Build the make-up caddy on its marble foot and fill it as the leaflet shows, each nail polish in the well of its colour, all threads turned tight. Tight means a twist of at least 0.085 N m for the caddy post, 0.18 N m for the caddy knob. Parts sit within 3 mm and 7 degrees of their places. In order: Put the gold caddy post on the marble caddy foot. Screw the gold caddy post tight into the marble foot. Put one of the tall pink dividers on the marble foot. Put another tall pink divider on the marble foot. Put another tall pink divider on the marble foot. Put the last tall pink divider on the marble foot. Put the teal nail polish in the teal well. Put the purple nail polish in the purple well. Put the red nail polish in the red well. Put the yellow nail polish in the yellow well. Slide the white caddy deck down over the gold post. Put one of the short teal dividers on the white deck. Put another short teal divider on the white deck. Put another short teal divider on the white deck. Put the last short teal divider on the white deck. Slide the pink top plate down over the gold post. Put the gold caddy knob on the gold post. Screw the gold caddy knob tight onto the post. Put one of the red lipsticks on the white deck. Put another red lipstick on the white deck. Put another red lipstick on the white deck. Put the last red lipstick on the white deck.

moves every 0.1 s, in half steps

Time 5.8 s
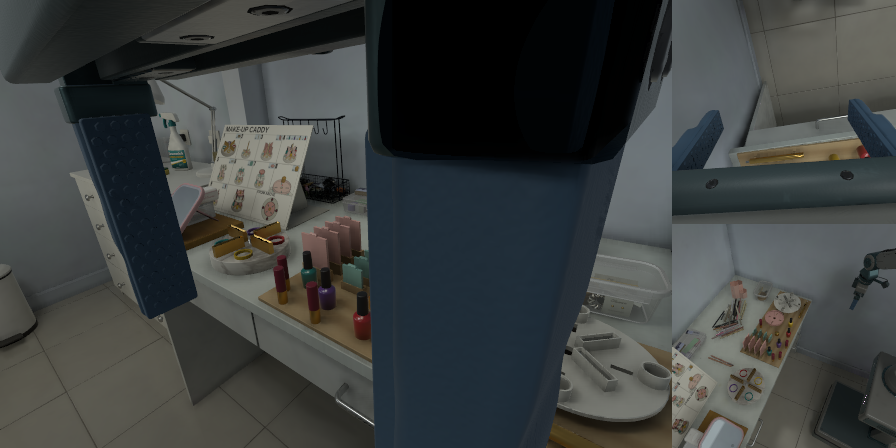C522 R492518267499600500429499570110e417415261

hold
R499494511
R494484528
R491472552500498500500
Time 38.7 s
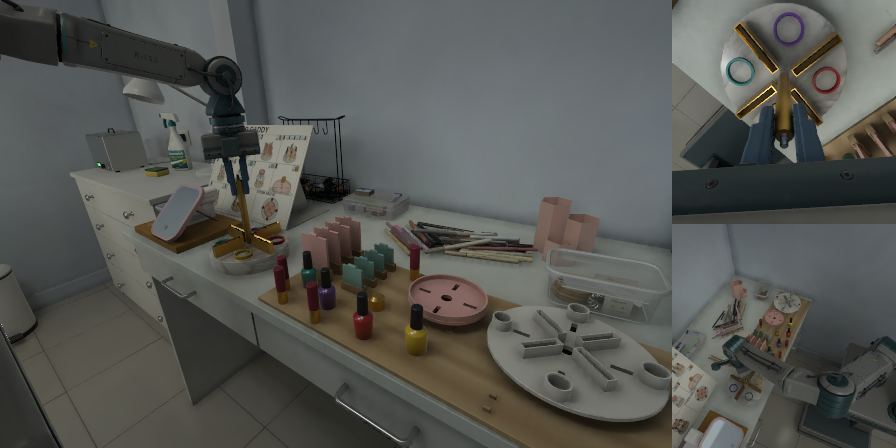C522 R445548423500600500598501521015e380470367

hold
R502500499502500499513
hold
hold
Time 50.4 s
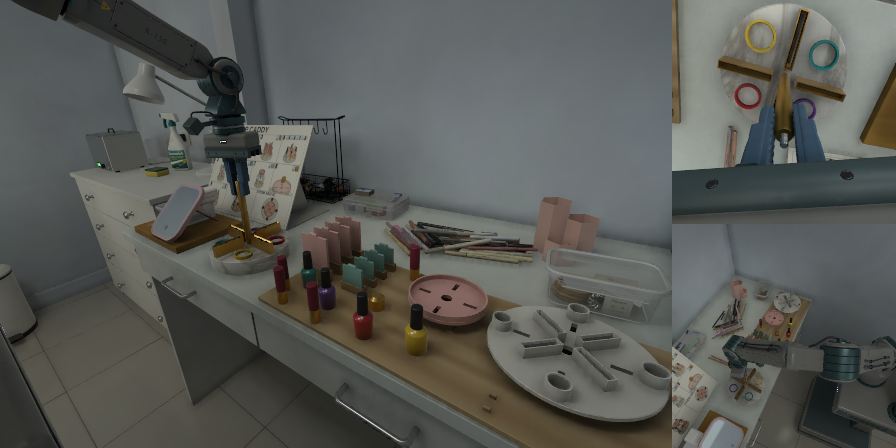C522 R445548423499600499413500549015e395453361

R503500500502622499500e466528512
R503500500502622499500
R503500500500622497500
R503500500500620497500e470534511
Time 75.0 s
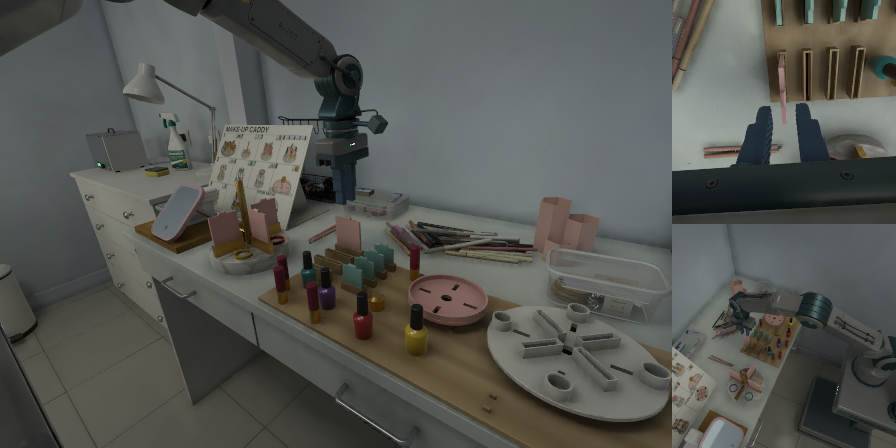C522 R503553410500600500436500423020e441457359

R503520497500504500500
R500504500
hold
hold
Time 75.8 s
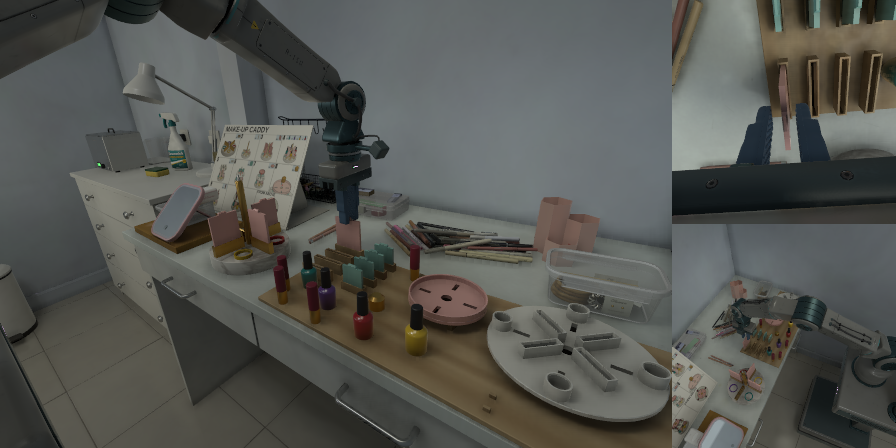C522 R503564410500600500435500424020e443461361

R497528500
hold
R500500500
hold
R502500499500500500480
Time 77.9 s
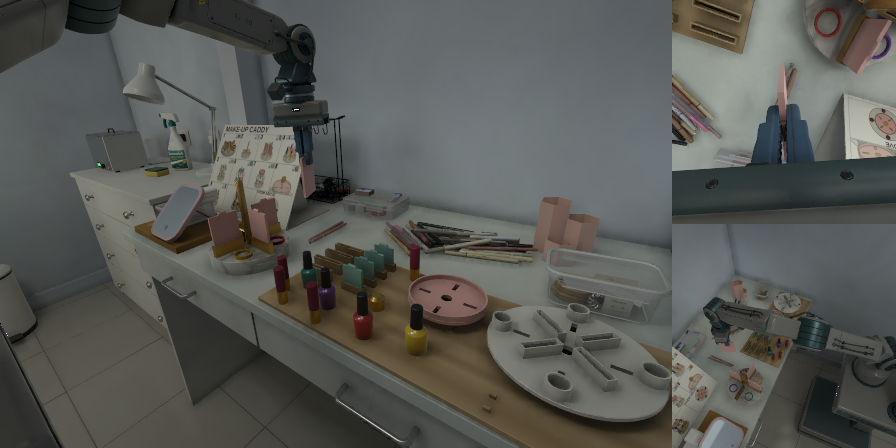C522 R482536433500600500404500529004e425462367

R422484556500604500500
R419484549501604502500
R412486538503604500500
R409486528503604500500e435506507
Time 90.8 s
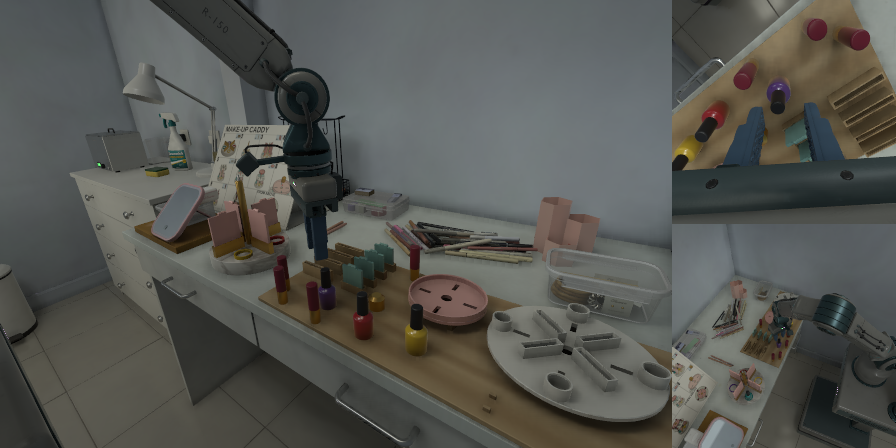C522 R490560367499600501469499595034e423443354

R518524490
R506508498
hold
hold
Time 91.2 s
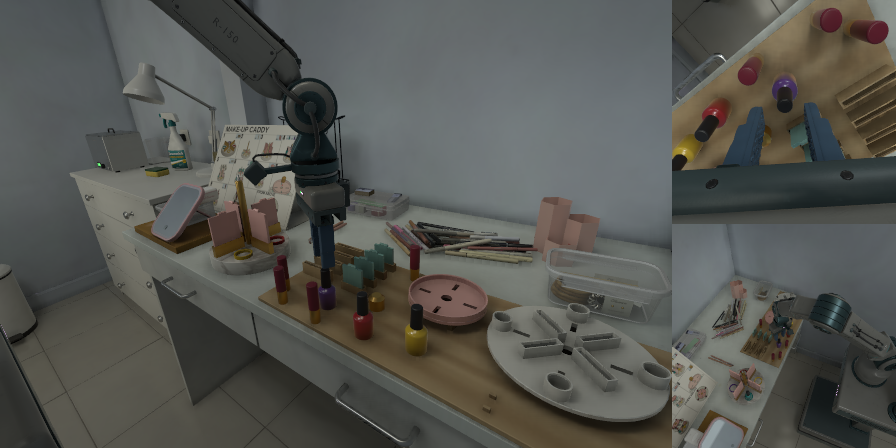C522 R491562367500600500468500595034e427445355

R498518501
R498538501
R500548500
R500544500
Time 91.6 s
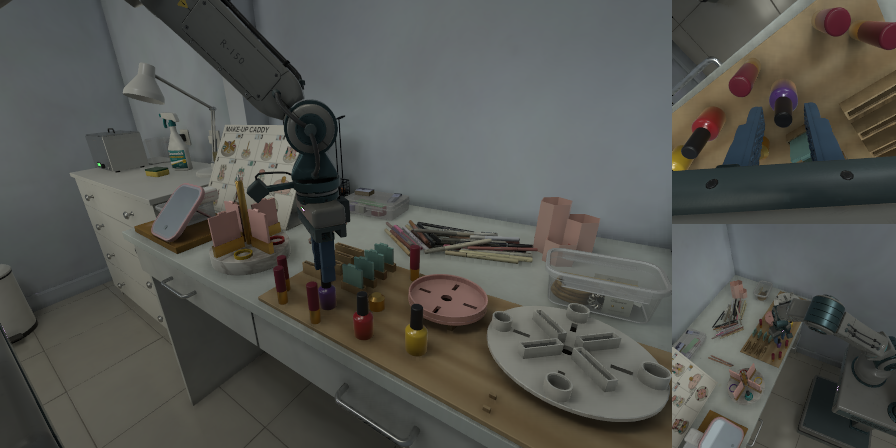C522 R491570367500600500468500595034e429448357

R500526500500500497500
hold
hold
hold
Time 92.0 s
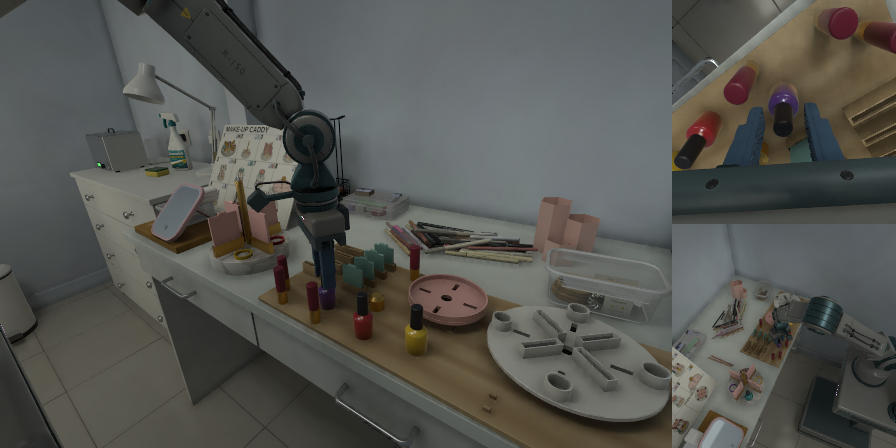C522 R491572367501600500468500595034e430450358

R500500500500500500466
hold
hold
hold
R500496500
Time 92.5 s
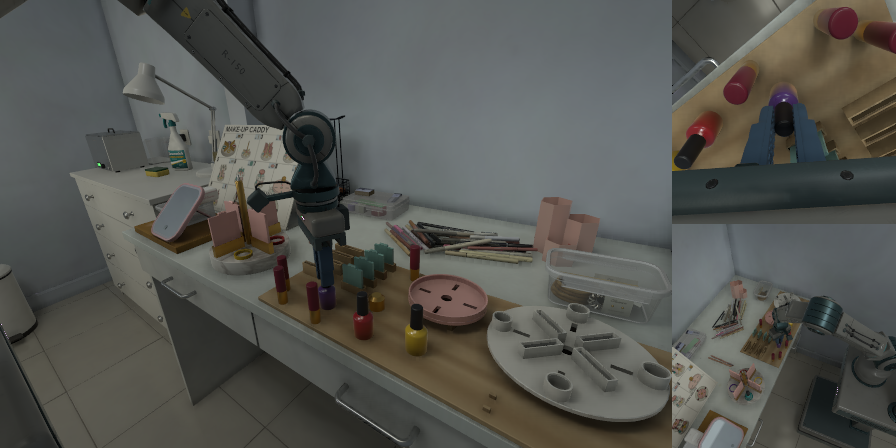C522 R491572367501600500468500595015e430450358

R500478500
R499456508
R495436532500502500500
R488426561500504500500e453486497
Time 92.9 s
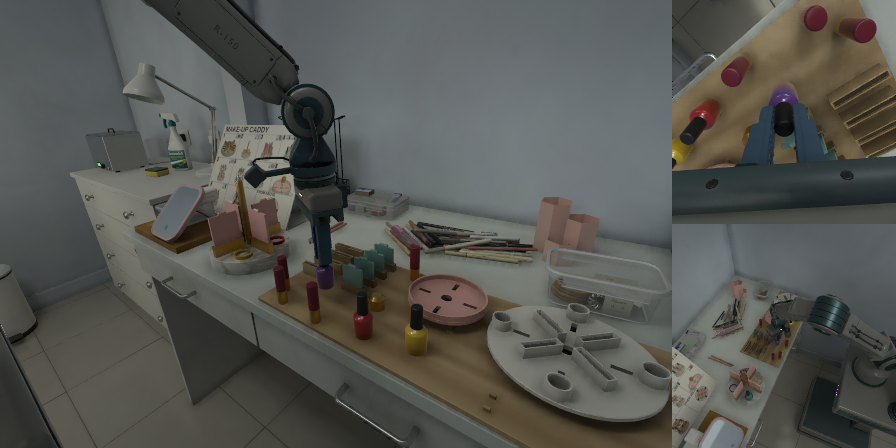C522 R491563370501600500468500595015e426446356

R481432581500508500500e450498508
R474442594500514500500e455510514
R468454599500522500500e458518519
R463460600501528502500e460524520
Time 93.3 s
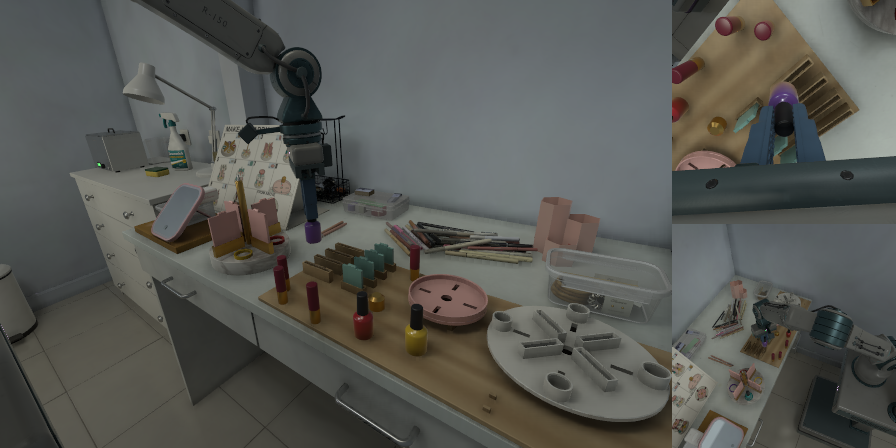C522 R485550391501600499481501598015e416447359

R456464598501536502500
R449468596500544500500
R443468594500552500500
R436470592503560500500
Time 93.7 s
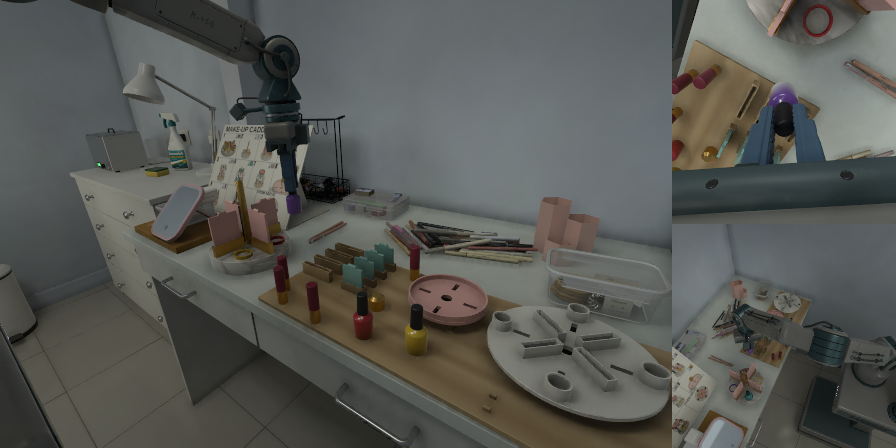C522 R474542412500600499515501599015e407453363

R431472586503568500500
R425472582500576500500e456538518
R421472578500584500500e456542518
R421478570500586500500
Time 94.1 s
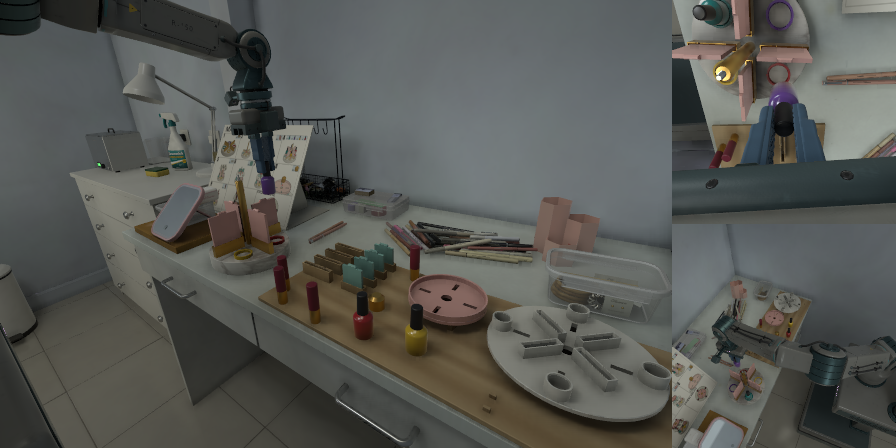C522 R460537427500600499560501580015e398461367

R428504557503580500500
R439538545503570500500
R456574531500554500500
R471596519500536500500e481560521
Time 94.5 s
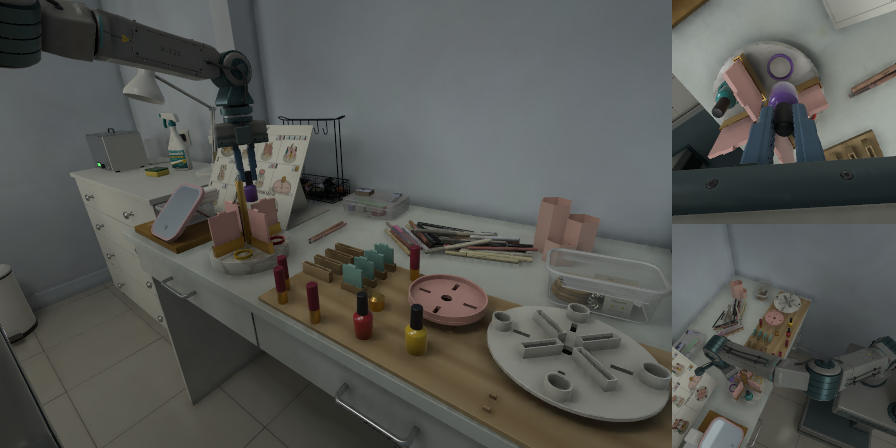C522 R447544437500600499591501541015e392470370

R486598509500518500500
R495582504502508499500
R500546500
R500516500
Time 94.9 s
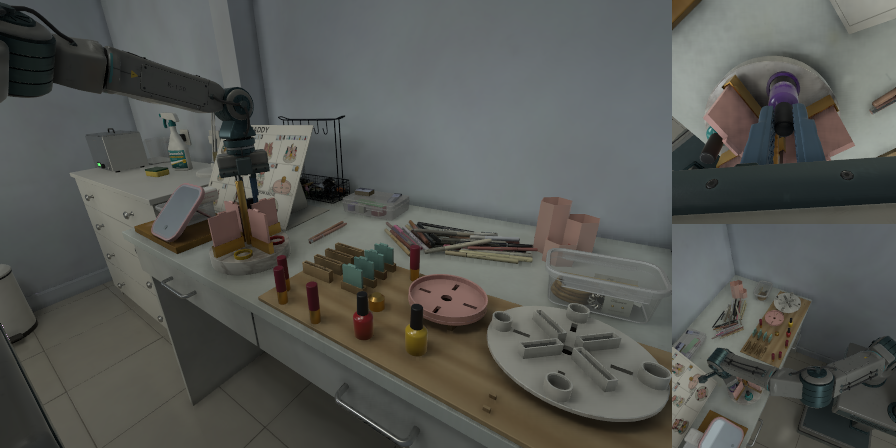C522 R445561439500600499595500532015e391479373

R499500498
hold
R500500500
R500510500
R500520500500500503500
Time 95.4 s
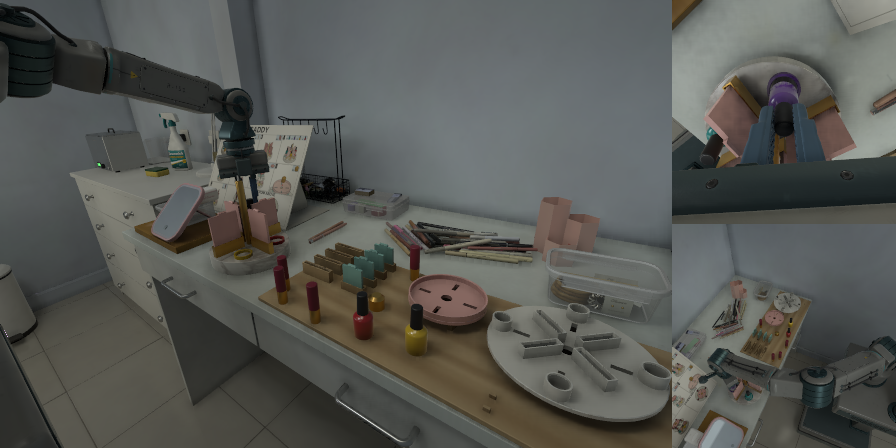C522 R445561439500600499595500532015e391479373

R500522500
R502518499
R502512499
hold
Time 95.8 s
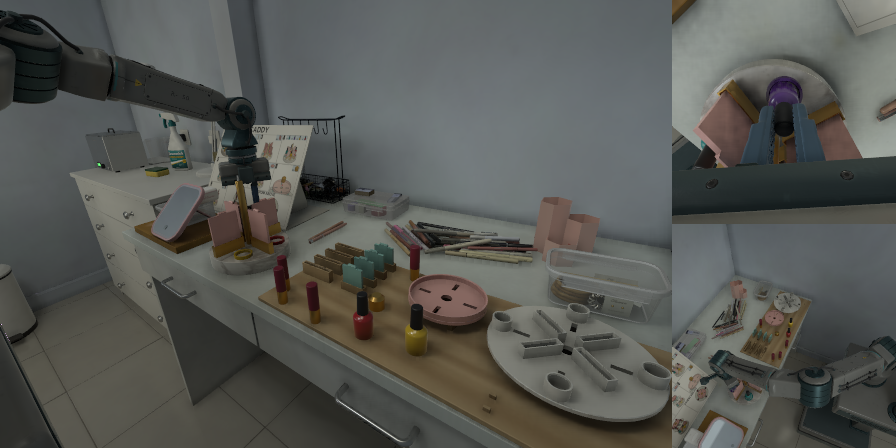C522 R445566438499600499595501532015e391481374

hold
R500502500500500500519
hold
hold
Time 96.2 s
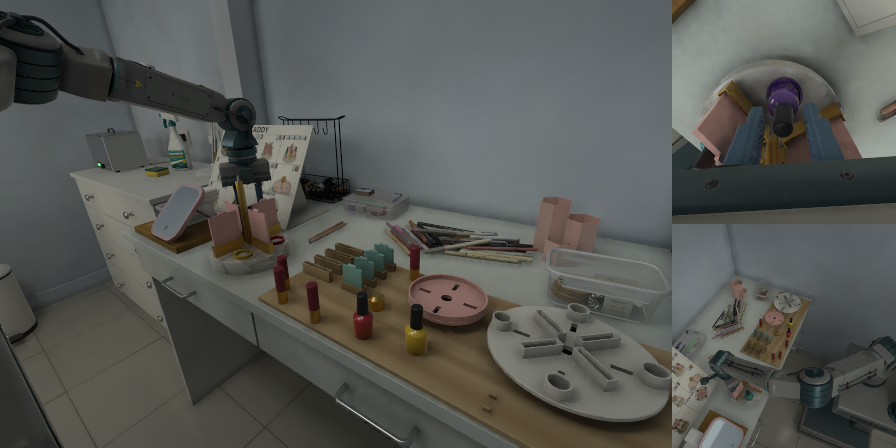C522 R445566439499600499595501532034e392481374

hold
R500496500
R500480500
R503458500500498500500
R517438502500494500500e508476494
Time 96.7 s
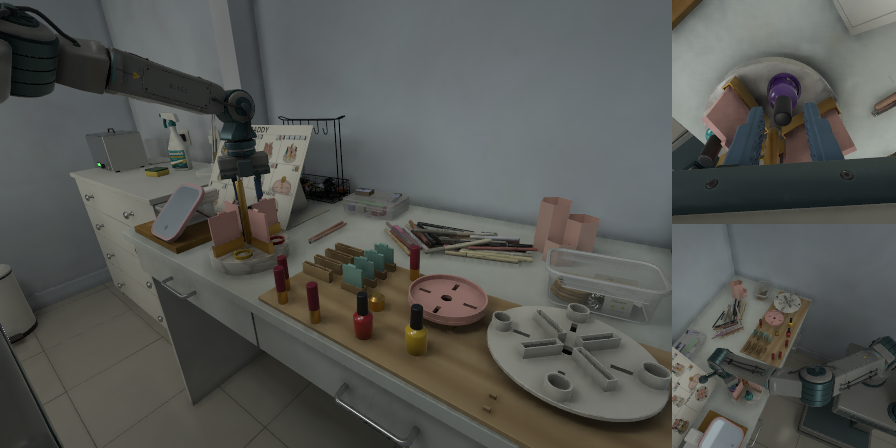C522 R445562439499600499595501533034e392479373

R536428499500490500500e522474495
R564436489500480500500e539472497
R585450471500472500500
R593468449500466500500
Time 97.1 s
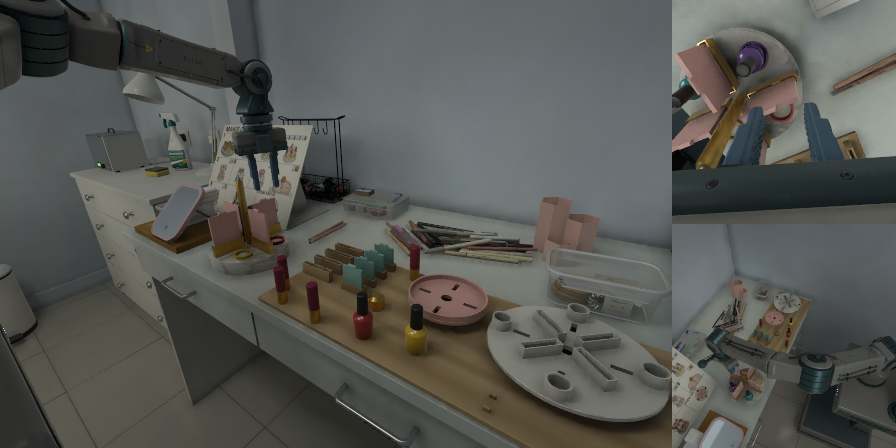C522 R460548435499600499588501548034e399473372

R586482432500464500500
R576490419500464500500e524462485
R570498412500466500500e521464485
R565504405500466500500e519462482
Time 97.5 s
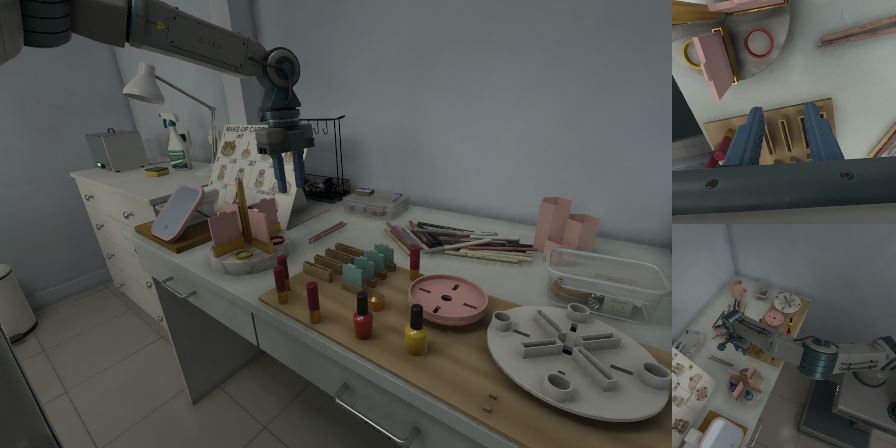C522 R474546420499600500575501567034e405465369

R559506402500464500500e523462481
R554508399499464498500
R551510398499464498500
R548512398498464501500
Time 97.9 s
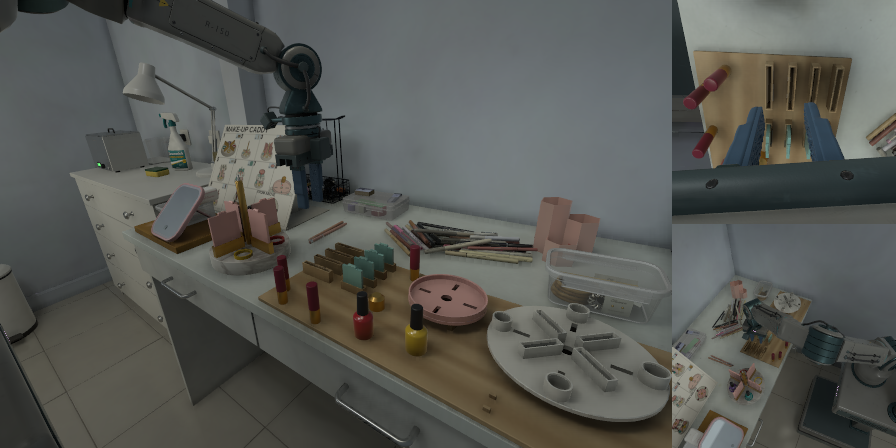C522 R487549396500600500552500586034e411456365

R547514397498464501500e538468479
R546514395499464498500e538472479
R543514395499466498500e542472476
R540518394500466500500e551474474
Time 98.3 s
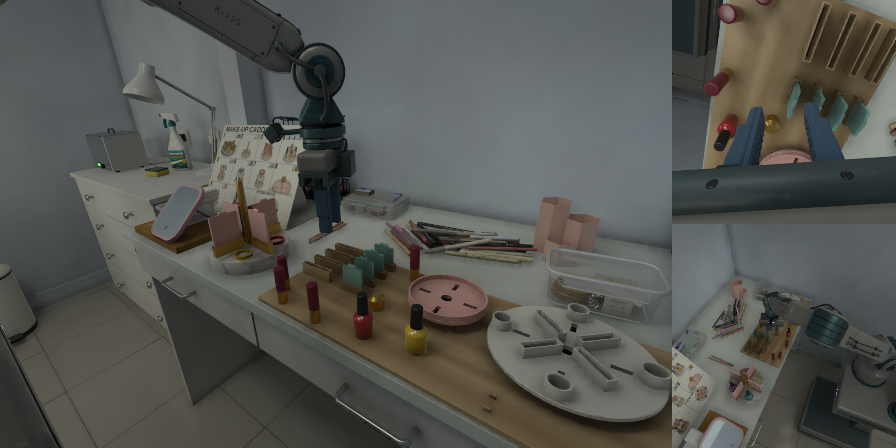C522 R496552373500600500528500596034e420449360

R540522397500464500500
R537526397500464500500
R535530401498468501500
R527534423499476498500
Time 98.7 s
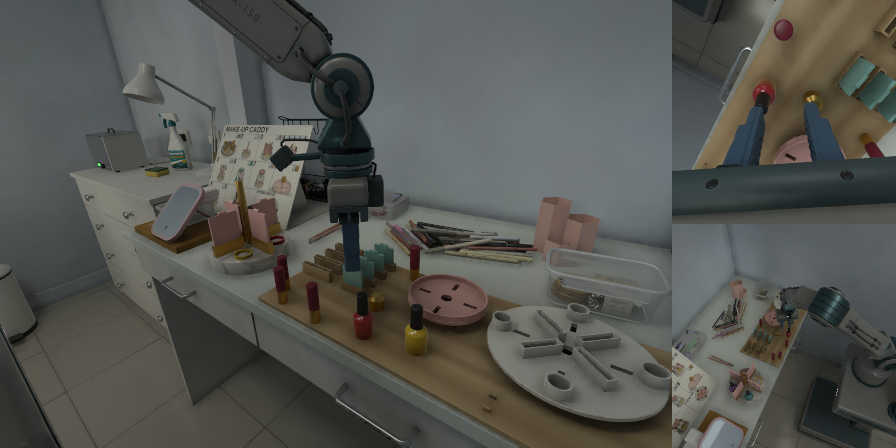C522 R503558352499600500504500600034e432445354

R518536449499482498500
R507524476
R502508490
hold
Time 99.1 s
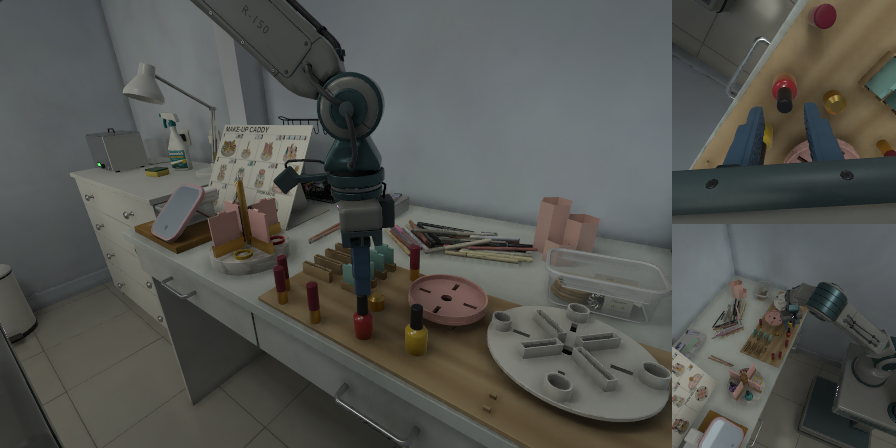C522 R505562348500600500498500600034e438446352

hold
R500520503e505516512
R500538503e513526515
R501548502e519528513
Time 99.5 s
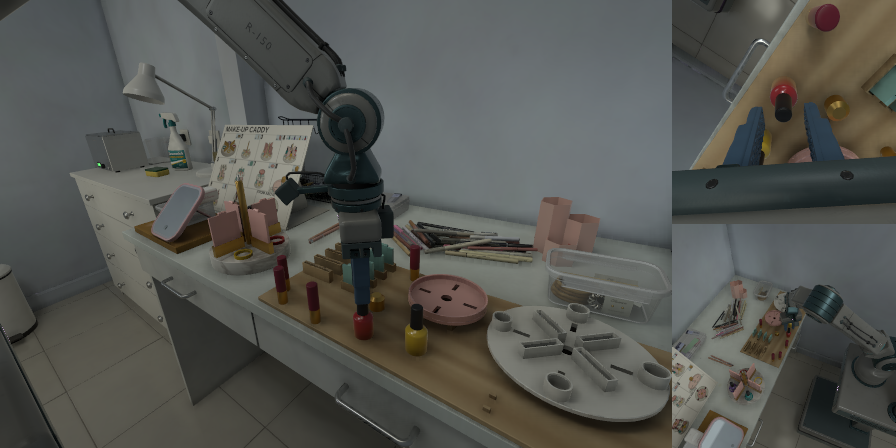C522 R505567348500600500498500600034e439448354

R500542500e519524510
R499526498
hold
hold
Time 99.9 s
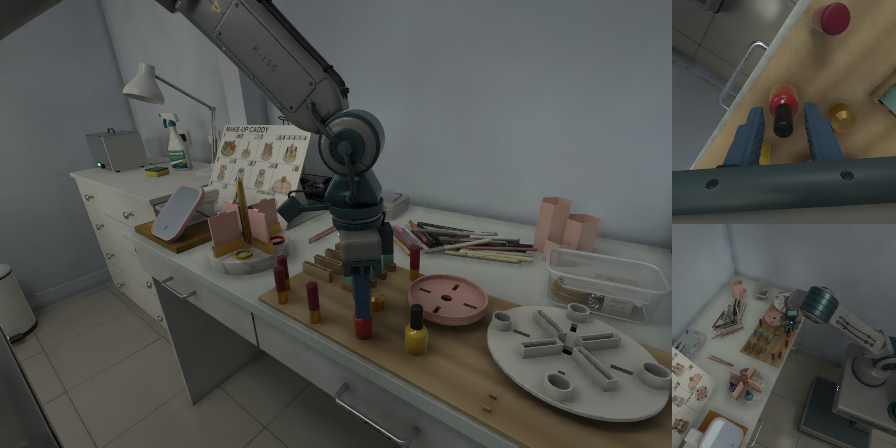C522 R505572348500600500498500600034e442452355

hold
R500500500500500500466
hold
hold
hold
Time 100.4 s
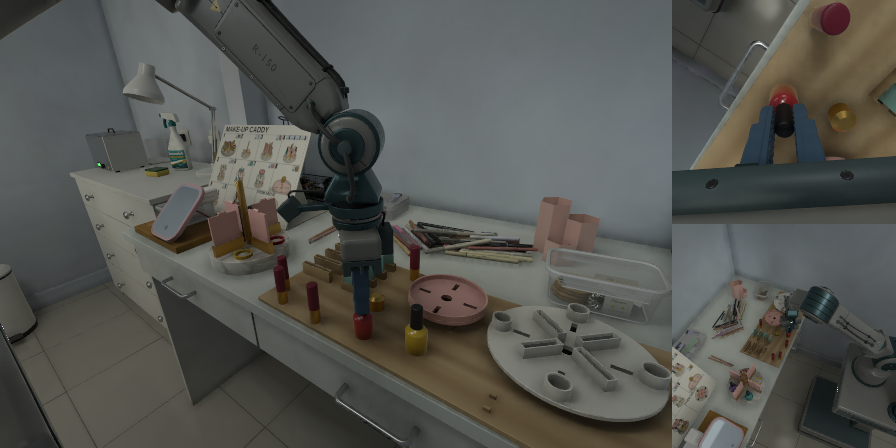C522 R505572348500600500498500600015e442451355

R502496499
R500480500
R499458506500494500500
R492440525500476500500
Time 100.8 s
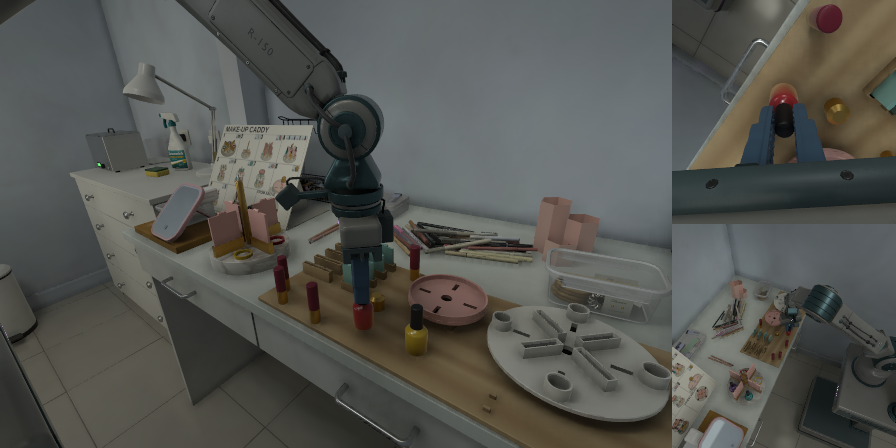C522 R504566349500600500495500600015e440449354

R484430547500456500500
R476440572500434500500
R469456588498416501500e464480494
R465472596498406501500e470490501
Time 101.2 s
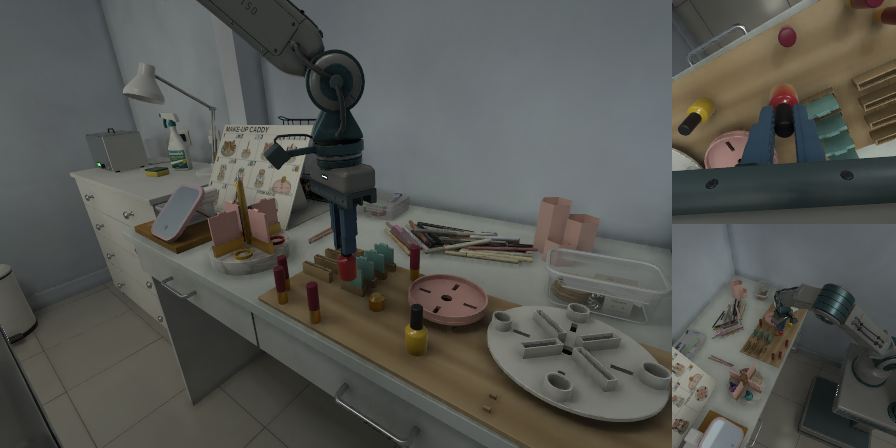C522 R499554365500600500445500584015e432442351

R462482599500404500500e478494502
R460490600500404500500e487500503
R458496600500402500500e491504505
R455500599500402500500e494508508
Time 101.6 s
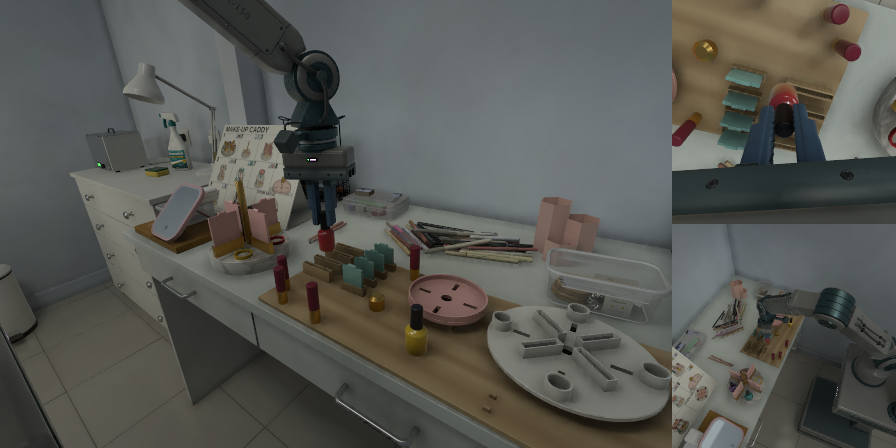C522 R491553386500600499404500527015e428442352

R452502596501402502500e495512512
R448504594501402502500
R444506593500404500500
R440508588502404499500
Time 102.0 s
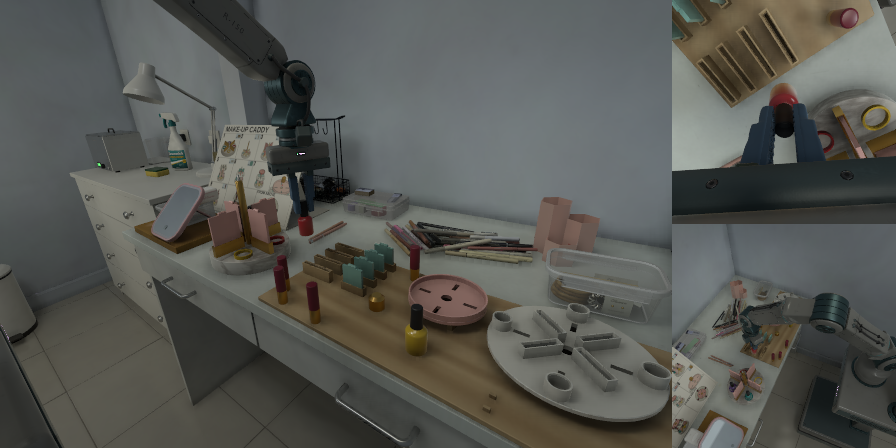C522 R479554406500600499410500456015e427445355

R435512585500404500500
R429516577501404502500e491524520
R428522567501410502500
R439528545502430499500
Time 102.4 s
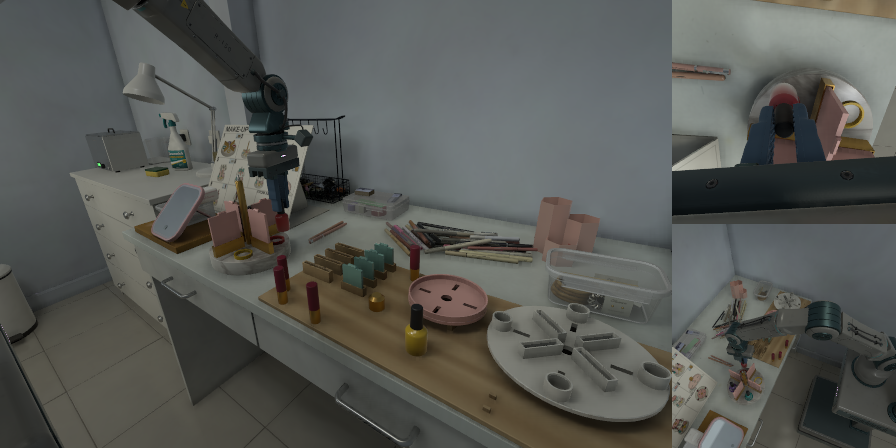C522 R467557420500600499451499413015e426450359

R459530526502454499500
R478520511501478502500
hold
R500498500500500500500
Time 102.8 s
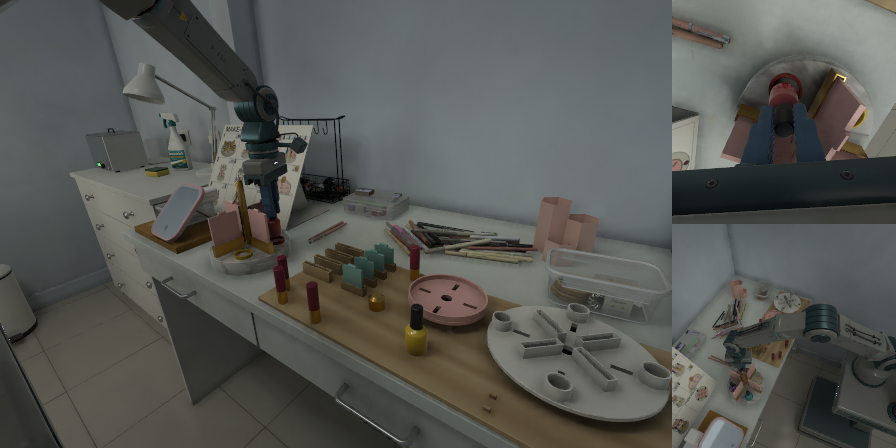C522 R461561423500600500471500404015e425452361

hold
R502502499
R500510497
R500518497
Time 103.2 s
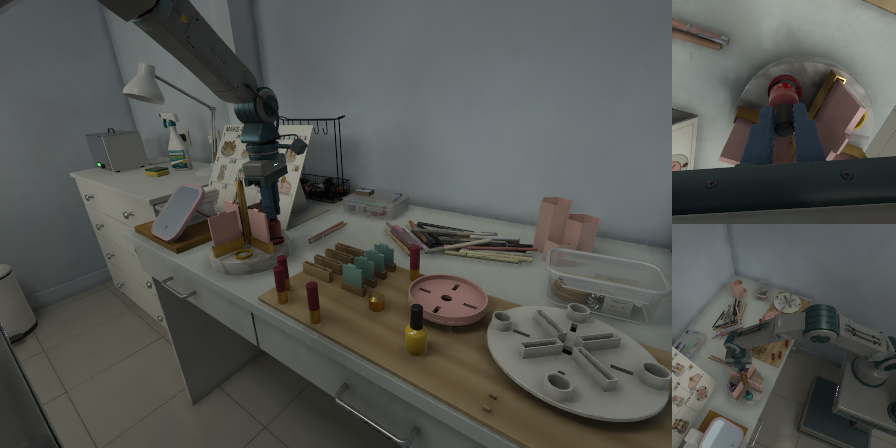C522 R461562423500600500471500404015e425452361

R499522498
R499520498
R500512500
hold
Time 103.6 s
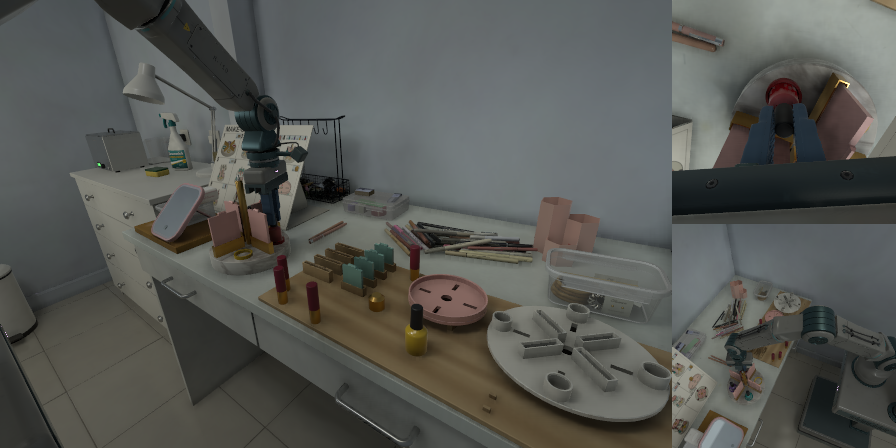C522 R461566423500600500471500404015e426454362

hold
R500500500500500500519
hold
hold
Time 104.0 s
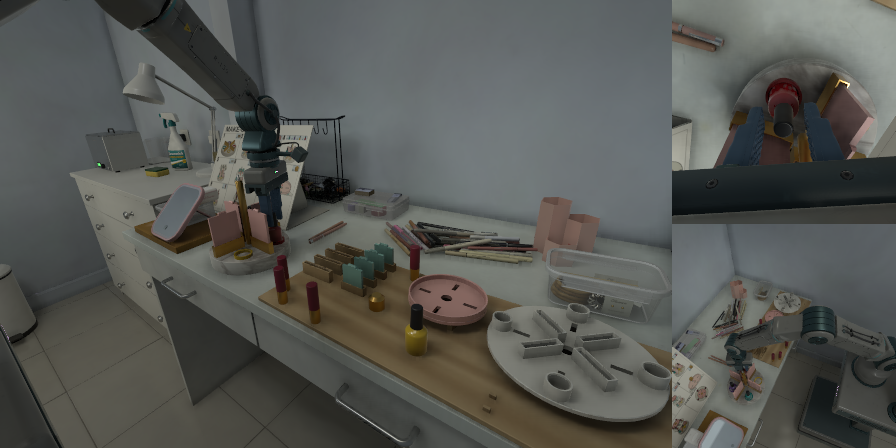C522 R461566423500600500471500404034e426454362

R502500499
R502490499
R500470500
R505448493500504500500
R515434480500508500500
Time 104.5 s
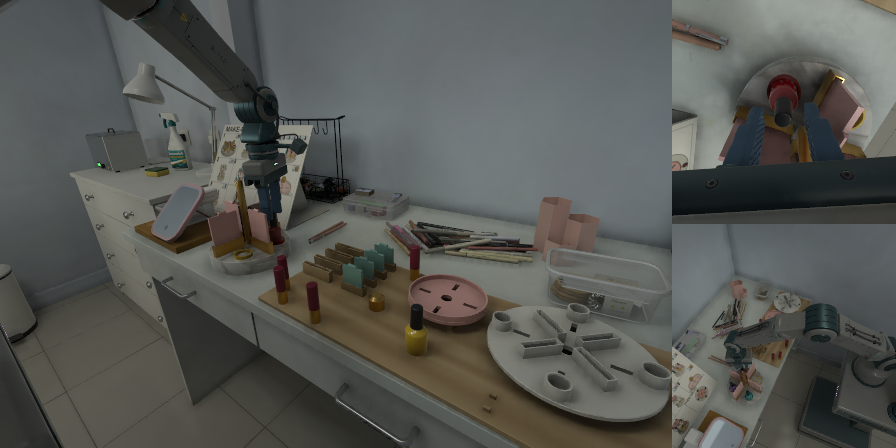C522 R461560422500600500470500405034e425451360

R533434458500518500500e495452465
R551448432500528500500
R561468416500536500500
R568486410500538500500
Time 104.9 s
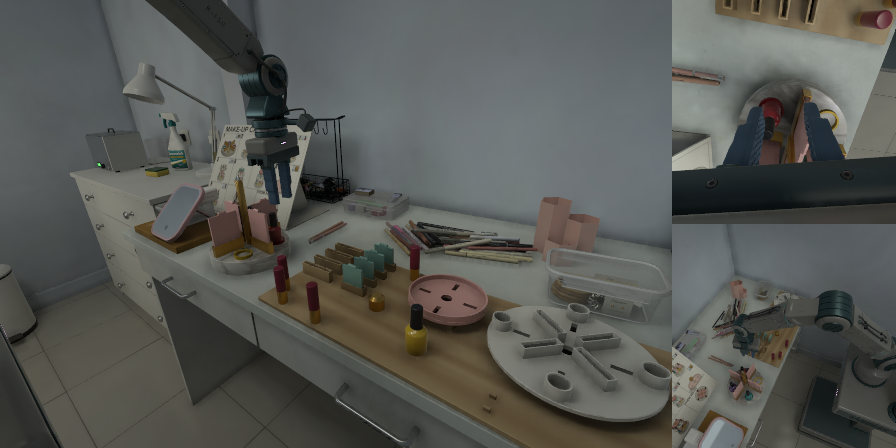C522 R469550412500600500456500410034e426441352

R569498407500540500500
R567504408500540500500
R567506408498540501500e523488478
R569506407498538501500
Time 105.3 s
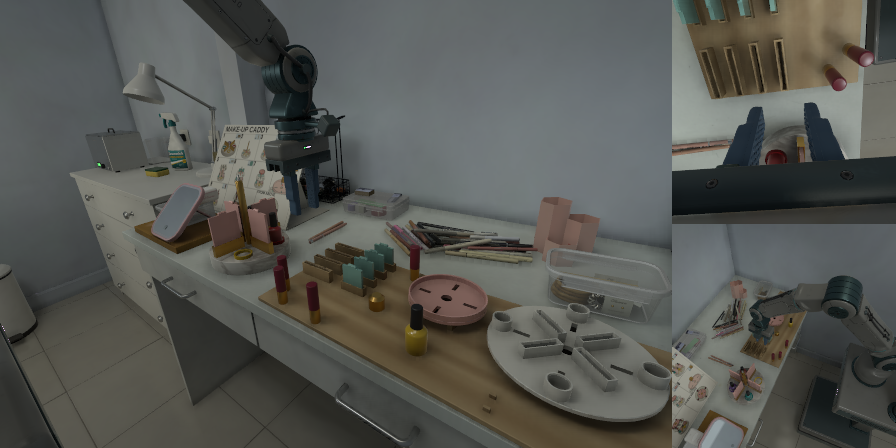C522 R485549390500600500429500430034e432436345

R569508407499538498500
R569508407499540498500
R567510408500540500500
R568512410500538500500e539504484
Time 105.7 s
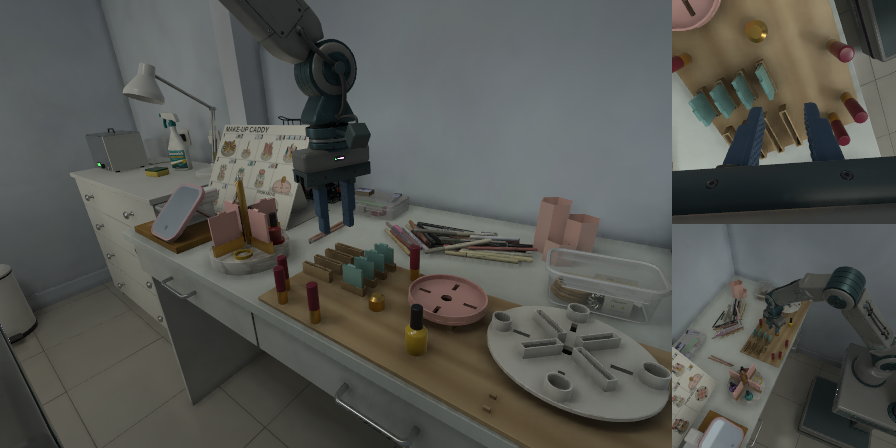C522 R497551373500600500414500450034e440435340

R567512408500538500500e538508487
R567514408500538500500
R567520408500538500500
R566526410500538500500
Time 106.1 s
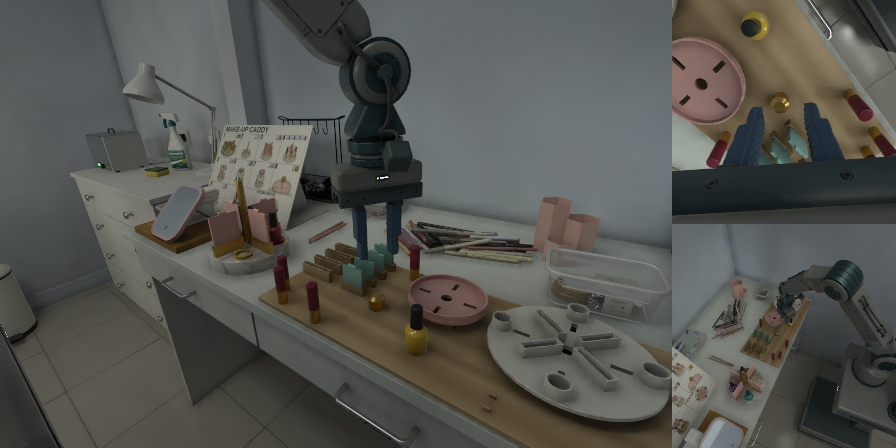C522 R513555351500600500402500479034e449437337

R556530423499532498500
R540534444499524498500
R523530468500514500500
R508516488500506500500
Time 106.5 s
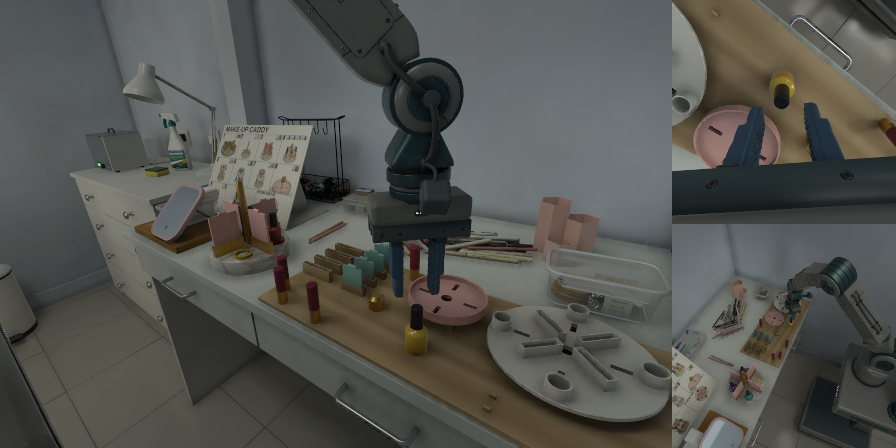C522 R522561339500600500400500498034e459442335

hold
hold
R501498502
R501510502e503508510
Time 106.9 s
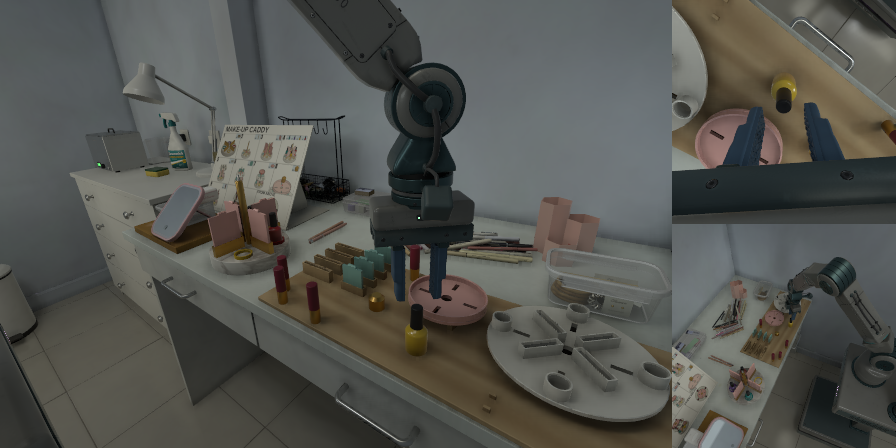C522 R522562339500600500400500498034e459442335

R500530503e511518514
R500544503e517526512
R502548499
R500536500
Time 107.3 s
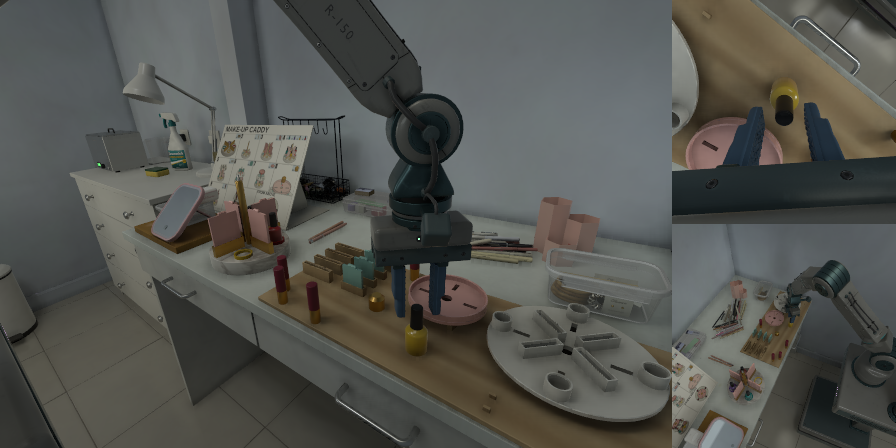C522 R522570339500600500400500498034e462447337

R500516500
hold
R499500498
hold
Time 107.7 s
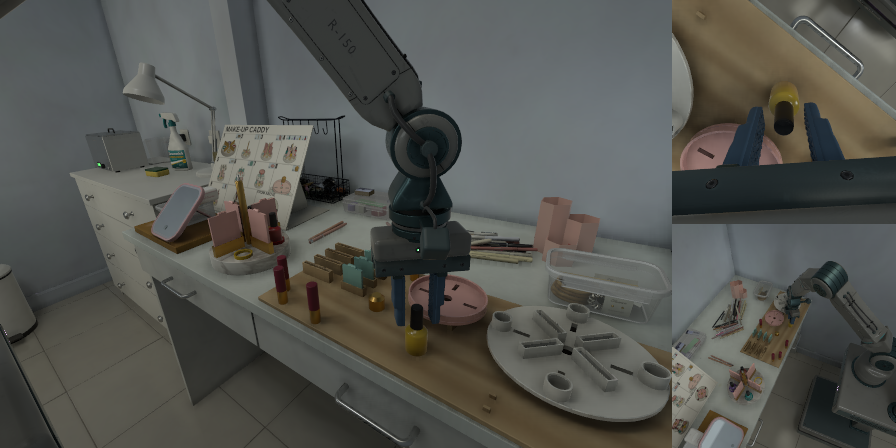C522 R522572339500600500400500498034e463448337

R500500500500500500466
hold
hold
hold
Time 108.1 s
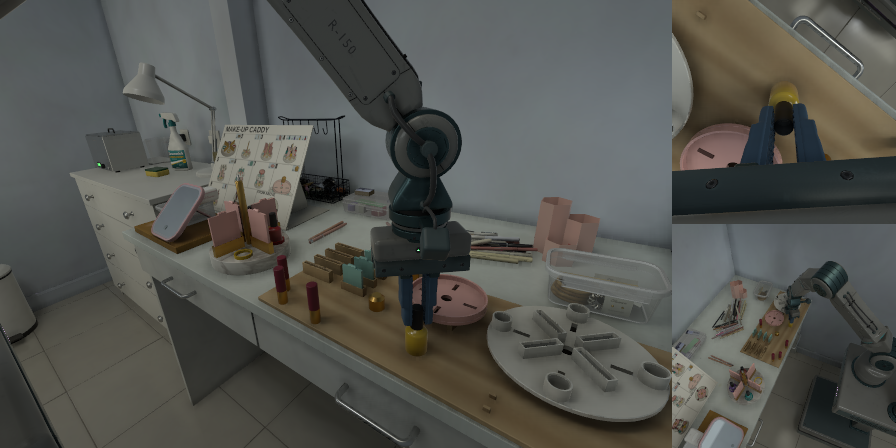C522 R522572339500600500400500498015e463448337

R500488500
R498468501
R488444510
R469426528
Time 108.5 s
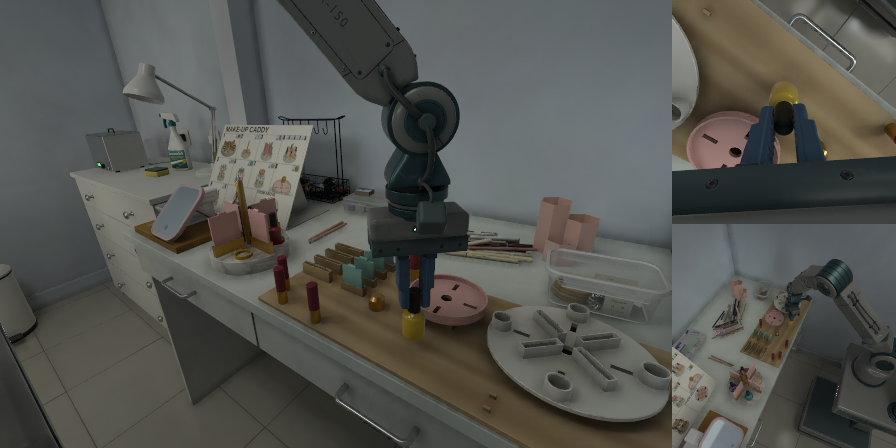C522 R522566340500600500400500498015e460444336

R449426545
R432442559e425460513
R424458568e425470515
R420470573e427476516
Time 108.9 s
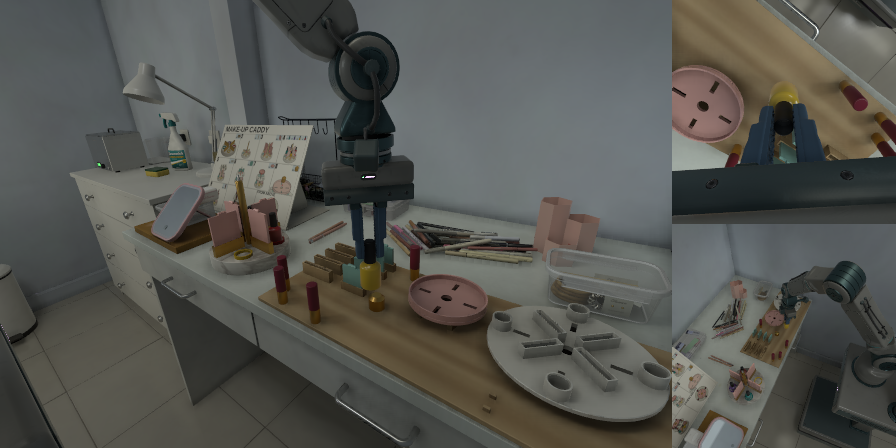C522 R506552353500600500400500498015e444435338

R418478573e432482512
R418482573e435486512
R416488574e438490512
R415492576e442494514
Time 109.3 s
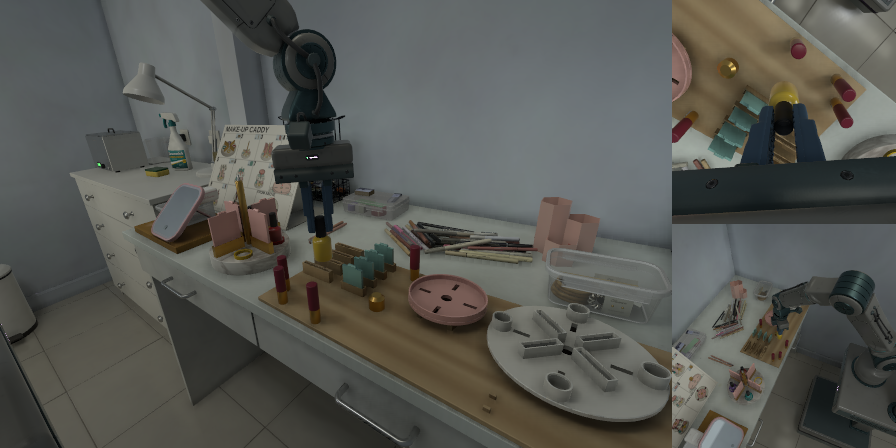C522 R491549367500600500400500498015e430432341

R415494576e445498515
R415496576e446502516
R416500574e449506516
R416502574e450510518
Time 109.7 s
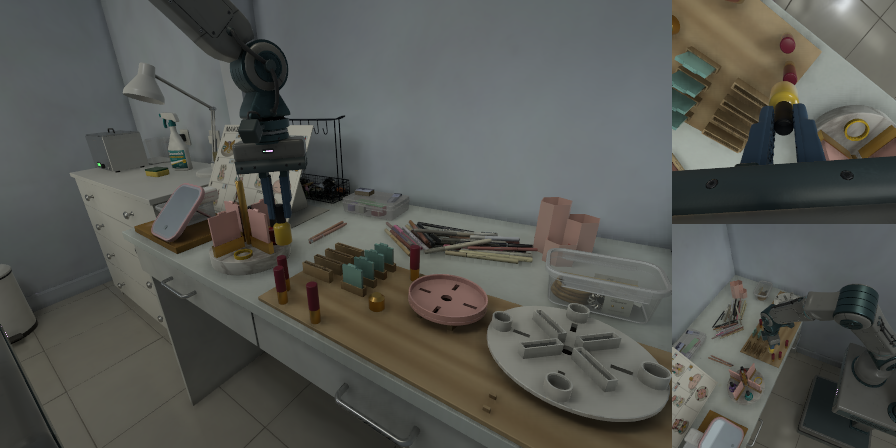C522 R471548385500600499400500498015e418432344

R416506574e451514519
R415512573e452518524
R418522573e456526528
R421532570e460534533
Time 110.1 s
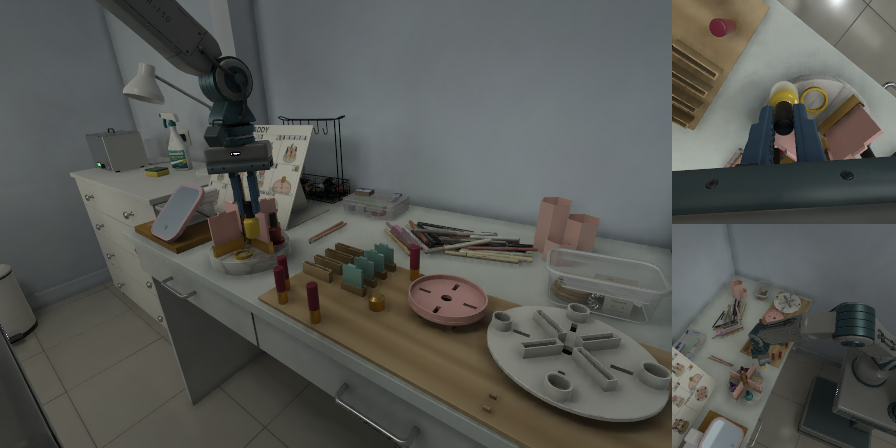C522 R453552401500600499400500498015e408436349

R435544556e468536534
R458550537e484534531
R480542519e495526522
R495520507e500512510
